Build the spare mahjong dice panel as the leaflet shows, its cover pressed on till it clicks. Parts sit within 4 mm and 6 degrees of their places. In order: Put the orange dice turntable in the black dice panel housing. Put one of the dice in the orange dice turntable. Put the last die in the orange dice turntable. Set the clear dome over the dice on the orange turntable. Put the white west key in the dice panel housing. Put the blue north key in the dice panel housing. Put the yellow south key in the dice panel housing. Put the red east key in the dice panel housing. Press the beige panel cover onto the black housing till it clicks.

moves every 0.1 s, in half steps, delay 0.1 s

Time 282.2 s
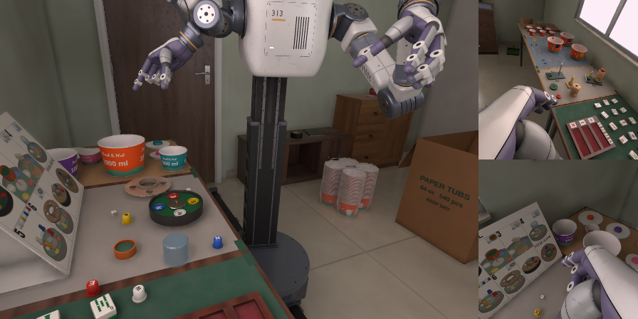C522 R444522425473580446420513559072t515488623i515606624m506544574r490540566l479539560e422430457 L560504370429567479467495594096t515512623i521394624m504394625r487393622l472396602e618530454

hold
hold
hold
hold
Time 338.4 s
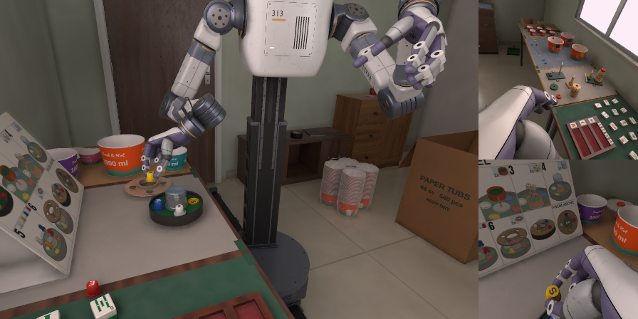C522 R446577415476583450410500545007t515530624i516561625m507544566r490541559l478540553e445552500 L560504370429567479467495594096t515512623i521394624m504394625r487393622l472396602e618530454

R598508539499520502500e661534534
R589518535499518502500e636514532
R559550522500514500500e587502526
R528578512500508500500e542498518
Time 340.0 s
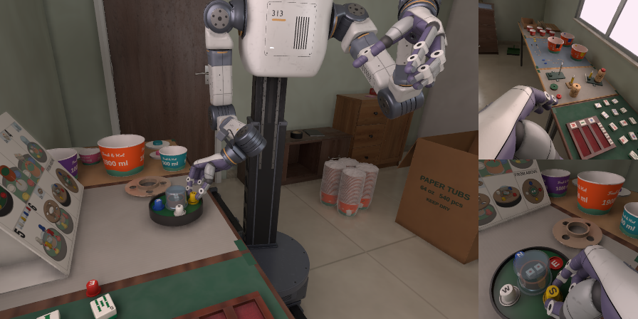C522 R470597424467583455420500560007t515530624i516561625m507544566r490541559l478540553e484560509 L560504370429567479467495594096t515512623i521394624m504394625r487393622l472396602e618530454

R500504500t500499500i500501500r500499500
Rt500497500i500503500r500499500
Rt500495500i500505500
Rt500495500i500507500m500499503r500500502l500499502
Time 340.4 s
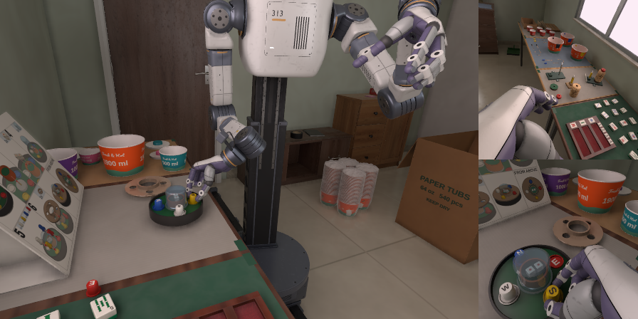C522 R470598424467583455420500560010t515529624i516563625m507544566r490541559l478540553e484560509 L560504370429567479467495594096t515512623i521394624m504394625r487393622l472396602e618530454

Rt500497500m500498504r500500504l500499504
Rm500498504r500500504
Ri499501500m500501505r500500504l501500504
R500494500l500500502
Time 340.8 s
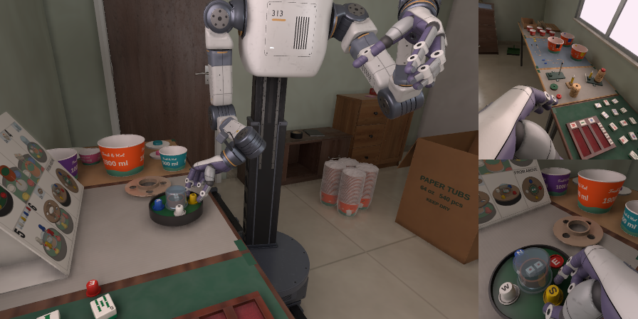C522 R470598424467583455420500560016t515524624i516569625m507542570r490540563l478539557e484560509 L560504370429567479467495594096t515512623i521394624m504394625r487393622l472396602e618530454

R500470500m500501502r500500502l500500502
R500442500m499500501
R500412498500496500500e489500490
R494400491498492500500e479502483
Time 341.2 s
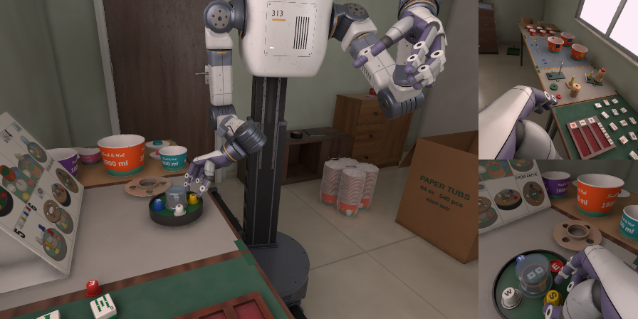C522 R469592424467583455420500560017t515524624i515570625m506543573r490540565l478539559e484560509 L560504370429567479467495594096t515512623i521394624m504394625r487393622l472396602e618530454

R474422461498484500500e467502465
R455454429499476502500e455502451
R444482409499472502500e448500447
R440494402498470500500e444496450
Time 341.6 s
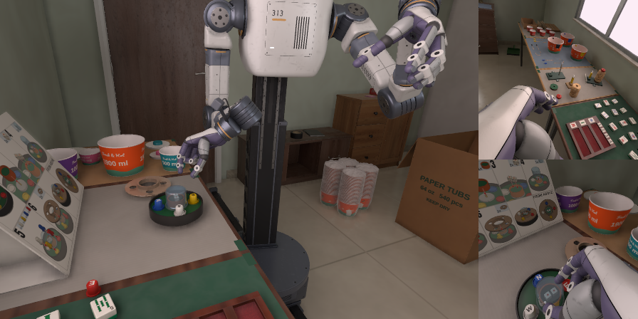C522 R465577417472582451414501551017t515524624i515570625m506543574r490540566l478539560e477560503 L561504370429567479467495594096t515512623i521394624m504394625r487393622l472396602e618530454

R440500402498470500500e445492452
R441500403496470501500e445488452
R438500402496470501500e445486452
R438500402498470500500e447482451
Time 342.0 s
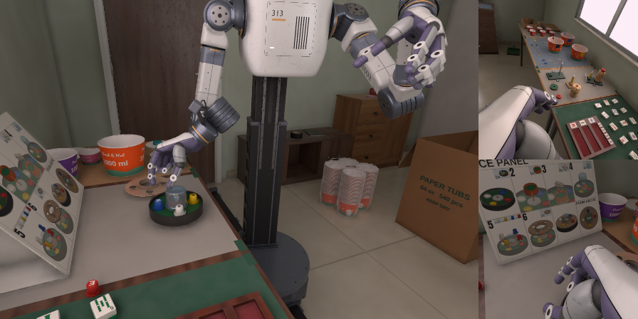C522 R455576399481582446406500534017t515524624i515570625m506543574r490540566l478539560e466559492 L560504370429567479467495594096t515512623i521394624m504394625r487393622l472396602e618530454

R438502400498472500500e448478449
R440504402498472500500e451476451
R448518406498470500500e455476453
R457538410496472501500e467476457
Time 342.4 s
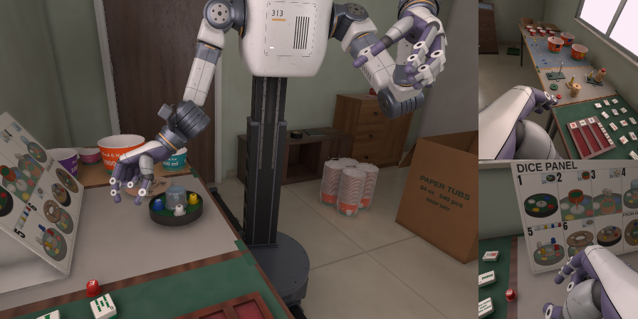C522 R442576378492581442401500514017t515524624i515570625m506543574r490540566l478539560e455554481 L560504370429567479467495594096t515512623i521394624m504394625r487393622l472396602e618530454

R472566420498478500500
R485586434498484499500
R496582450
R500568461
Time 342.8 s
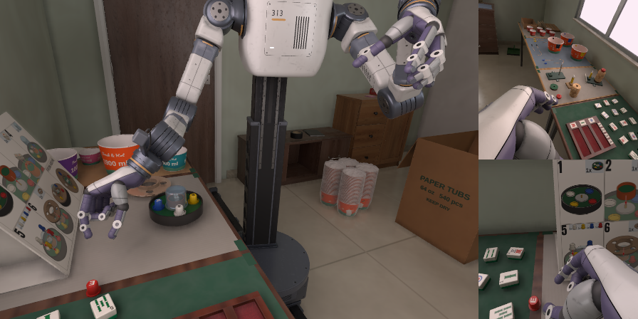C522 R434587359503580440400500495017t515524624i515570625m506543574r490540566l478539560e452550472 L560504370429567479467495594096t515512623i521394624m504394625r487393622l472396602e618530454

R501538479
R500516494
hold
hold
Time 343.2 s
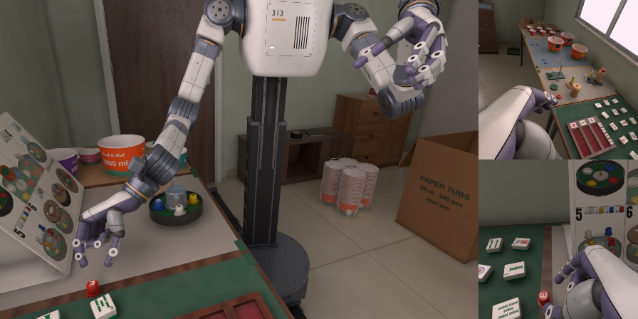C522 R434596353504580440400500494017t515524624i515570625m506543574r490540566l478539560e455550467 L560504370429567479467495594096t515512623i521394624m504394625r487393622l472396602e618530454

R498520484
R497538470
R497540472500500502500
R498532484t500505500i500495500
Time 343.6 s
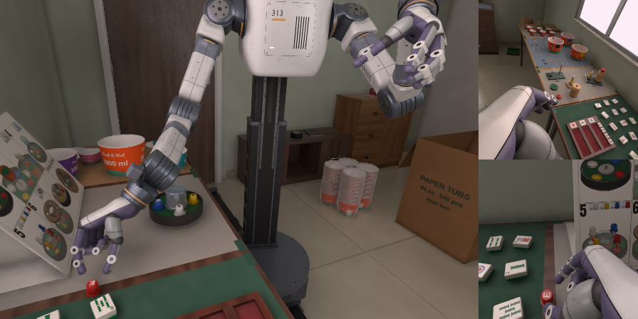C522 R433600351504580440400500494017t515524624i515570625m506543574r490540566l478539560e457548463 L560504370429567479467495594096t515512623i521394624m504394625r487393622l472396602e618530454

R499520494
R500510500t500505500i500495500
R500502500t500505500i500495500
Ri500495500
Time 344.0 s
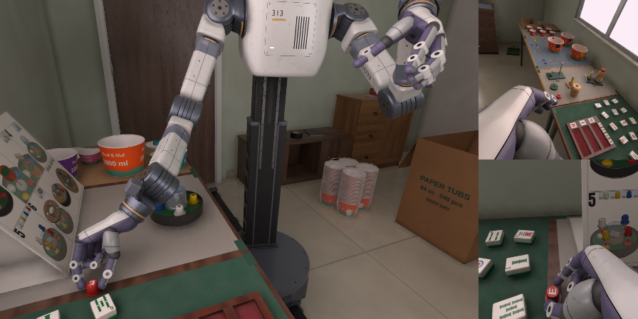C522 R433605348503580440400499494010t515529624i515565625m506543574r490540566l478539560e459547459 L560504370429567479467495594096t515512623i521394624m504394625r487393622l472396602e618530454

Rt500504500i501495500
Rt500502499i501497499
Rt500506498i501494498m500500498r500500498l501500498
Rm501500497r500500497
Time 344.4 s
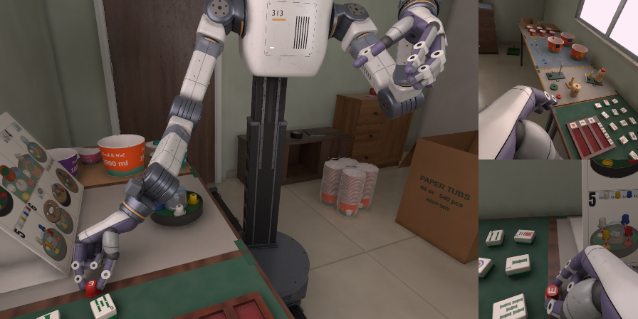C522 R433605348503580440400499494007t515531625i516562626m506543574r490540566l478539560e459547459 L560504370429567479467495594096t515512623i521394624m504394625r487393622l472396602e618530454

Rt500507498i500494498l501500497
Rm500500497r500500497
R500496500m500500497r499500497l500500498
R500472500t501506499m500500497l500500498
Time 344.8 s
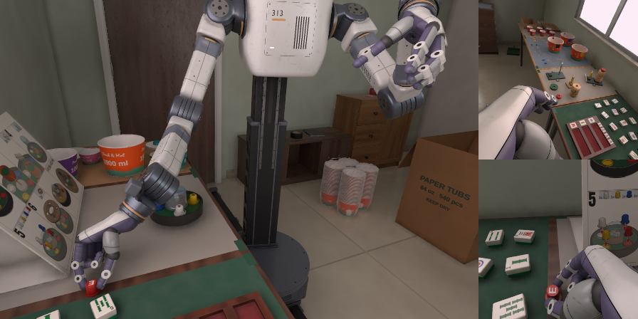C522 R433605348503580440400499494006t515531624i515562625m507543571r491540562l479539557e459547459 L560504370429567479467495594096t515512623i521394624m504394625r487393622l472396602e618530454

R500442500e479500514
R500414500m500501498r500501499l500501498
R500400502500498500500
R500394510500494500500
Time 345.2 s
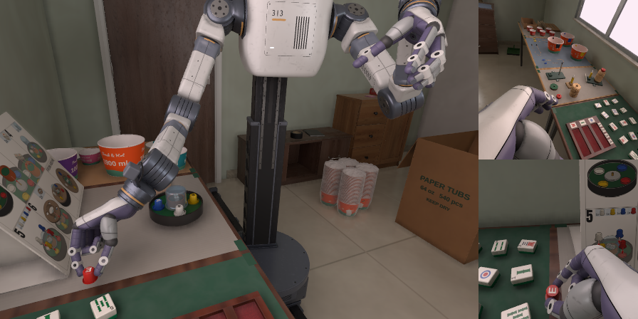C522 R433594348503580440400499494006t515531624i515562625m507544568r490540560l479540555e455547462 L560504370429567479467495594096t515512623i521394624m504394625r487393622l472396602e618530454

R504398526500488500500
R511434559500484500500e455508561
R518470588500482498500e452514590
R522494606501482498500e455514608
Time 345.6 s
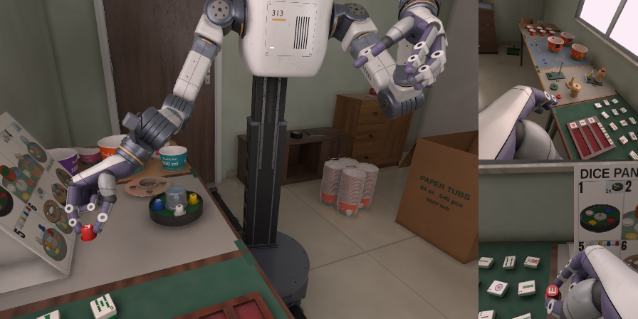C522 R435575354507580440401499487007t515531625i515562625m507545567r490541560l478540554e449548469 L561504370429567479467494594096t515512623i521394624m504394625r487393622l472396602e618530454

R521500610500482500500e460506611
R523502608500482500500e462498613
R523502608500482500500e465490614
R523502610500482500500e468482613
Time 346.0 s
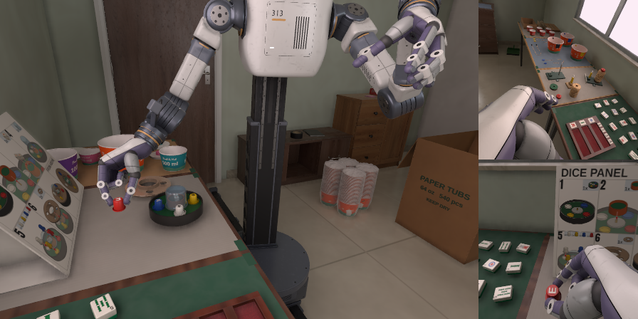C522 R440574376515580442403500475007t515531625i515562625m507545567r490541560l478540554e440550492 L560504370429567479467495594096t515512623i521394624m504394625r487393622l472396602e618530454

R523502608500482500500e470474613
R523502610501482498500e473464614
R523502610501482498500e479456613
R523500608500482500500e483448614
